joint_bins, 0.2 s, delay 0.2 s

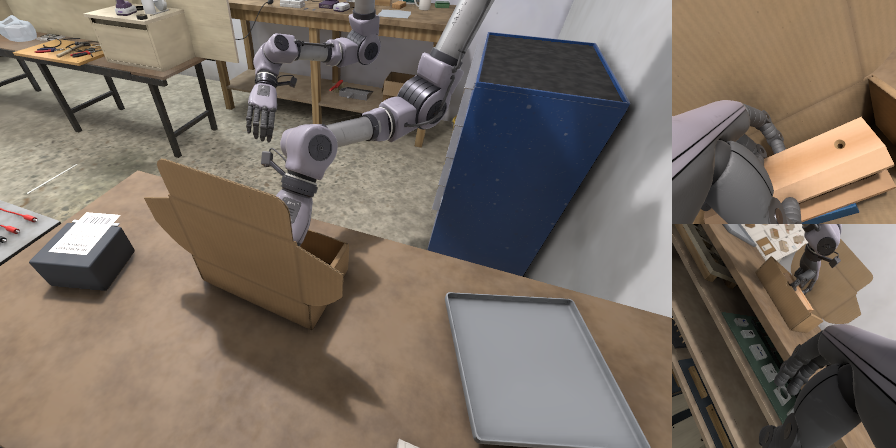R joints -12 6 115 48 -69 -69, 399 -166 61, 29 15 -94, 39 88 26, 41, tips 15 19 125, 23 75 126, 5 75 125, -13 75 122, -34 75 109. L joints 15 -4 78 -28 -58 49, 586 289 67, 14 -7 -99, -77 -64 -7, 25, tips 15 -19 109, 23 -72 109, 5 -45 63, -12 -43 56, -28 -40 51. Torso joints 591. Base. Camera 715 713 561, -39 -61 -69, -85 53 1

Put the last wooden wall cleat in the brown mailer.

128 128 128 128 128 128 108 128 128 128 128 128 128 128 128 128 128 128 128 128 128 128 128 129 123 127 132 131 24 128 128 128 128 128 128 128 128 128 128 128 128 128 128 128 128 128 128 128
